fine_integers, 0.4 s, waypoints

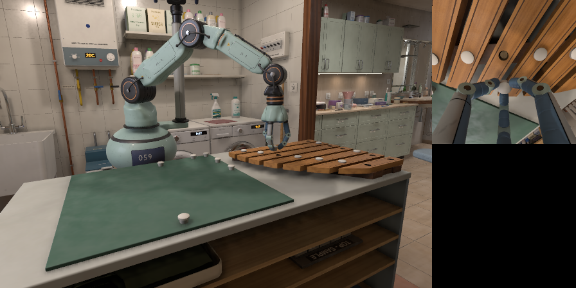R 486 386 87, 1 0 -100, 100 1 1, 20, tips 0 -17 146, 16 10 146, -16 10 147. Base. Camera 1193 -187 294, -88 42 -21, 43 90 -3
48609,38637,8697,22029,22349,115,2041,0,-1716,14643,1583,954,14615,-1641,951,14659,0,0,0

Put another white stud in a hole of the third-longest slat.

46098,43041,7578,22223,22156,114,519,0,-611,14141,309,319,13922,-207,164,13951,24,9,-3
